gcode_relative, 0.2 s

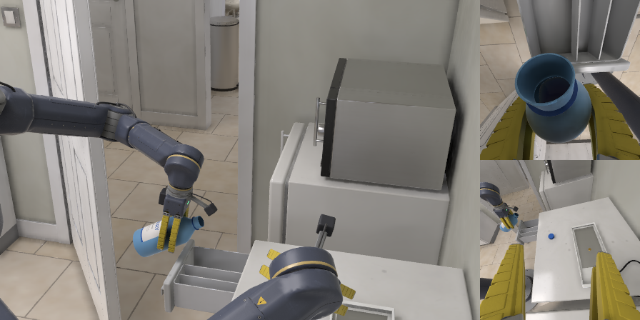R 676 -305 272, 27 76 -59, 82 -50 -28, 110. L 471 258 14, -17 7 -98, -35 -94 -1, 75. Camera 419 -1069 885, 16 89 -43, 98 -17 1

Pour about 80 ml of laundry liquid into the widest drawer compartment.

T2 G91 G1 X-5.4 Y1.3 Z-6.7 A2.9 B7.4 C0.1 S65.1
